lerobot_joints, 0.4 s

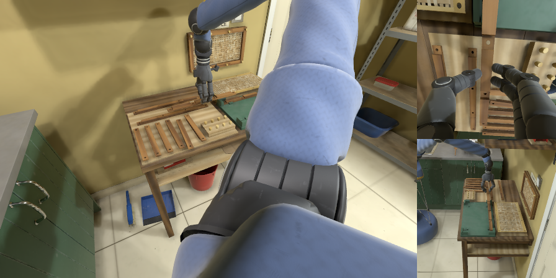R joints -2 121 -26 100 -56 26 -42, 506 -836 95, 2 0 -100, -81 59 -1, 18, tips 0 -21 176, 15 20 178, -15 20 178. Torso joints 561. Base. Head -63 42. Camera 91 -84 583, 34 -66 -67, -89 -45 0
{"j1.pos": -2.2, "j2.pos": 121.2, "j3.pos": -25.9, "j4.pos": 99.8, "j5.pos": -55.8, "j6.pos": 25.7, "j7.pos": -42.4, "grip.pos": 12, "thumb_x.pos": 0.0, "thumb_y.pos": -21.3, "thumb_z.pos": 176.0, "index_x.pos": 15.2, "index_y.pos": 19.6, "index_z.pos": 177.9, "middle_x.pos": -15.2, "middle_y.pos": 19.8, "middle_z.pos": 177.6, "t1.pos": 560.9, "forward.pos": 0.0, "left.pos": 0.0, "turn_left.pos": 0.0, "pan.pos": -62.9, "tilt.pos": 41.8}

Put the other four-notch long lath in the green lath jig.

{"j1.pos": 9.1, "j2.pos": 123.8, "j3.pos": -41.3, "j4.pos": 102.5, "j5.pos": -53.0, "j6.pos": 25.9, "j7.pos": -47.6, "grip.pos": 3, "thumb_x.pos": 0.0, "thumb_y.pos": -6.9, "thumb_z.pos": 170.5, "index_x.pos": 15.2, "index_y.pos": 9.5, "index_z.pos": 174.2, "middle_x.pos": -15.2, "middle_y.pos": 10.6, "middle_z.pos": 173.9, "t1.pos": 560.9, "forward.pos": 0.0, "left.pos": 0.0, "turn_left.pos": 0.0, "pan.pos": -62.9, "tilt.pos": 41.8}
